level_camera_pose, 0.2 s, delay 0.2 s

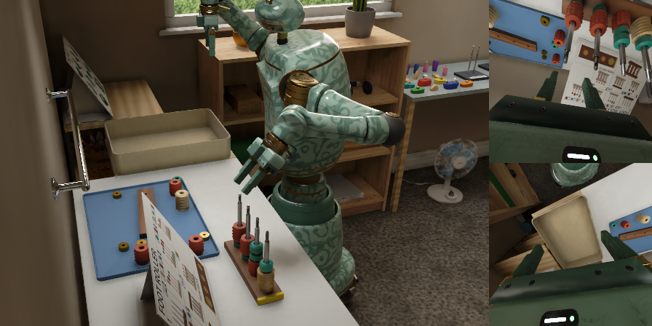R -118 522 1848, -1 100 0, 16 1 -99, 110. L 1 701 1193, -62 75 -24, 36 -1 -93, 47. Base. Camera 933, 0 47 88, 100 -1 0
R470630712499600500516501401110 L500675548438575476536499407047 B500500500

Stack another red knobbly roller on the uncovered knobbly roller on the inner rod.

L480677562438575476536499407052
